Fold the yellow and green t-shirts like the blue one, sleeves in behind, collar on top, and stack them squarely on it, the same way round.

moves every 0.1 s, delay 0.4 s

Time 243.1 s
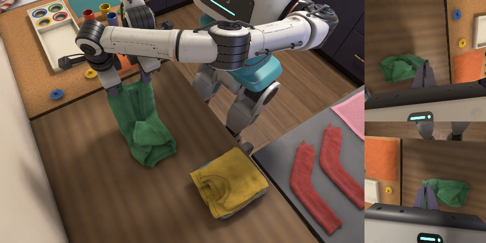C559 R467653387490598518548521415007e451565443 L442653373490598518452479585006e523585350

Re487528500
Re489527500
R502503497 L501502497
R503505494 L503505493
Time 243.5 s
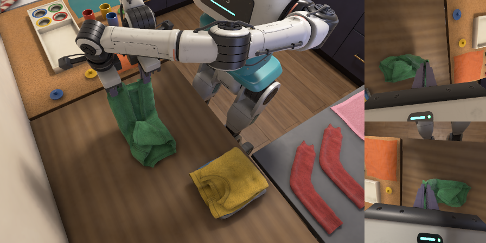C559 R467653387490598518548521415007e447571443 L442653373490598518452479585006e523585350

R506507488500499501500 L506508487501499499500
R508510484499498501500 L509510483
R509511483499498501500 L510510481501499500500
R510510483 L510509481501498500500
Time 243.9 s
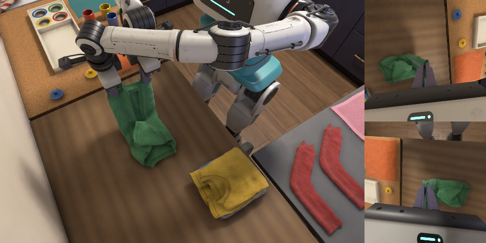C559 R467654387490598518548521415007e443581443 L442654373490598518452480585006e523585349

R510508482500499501500 L510509481
R510507481500498502500 L510508480501499499500
R510508481 L510507480501499499500
R510508481500499501500 L510508481501499500500
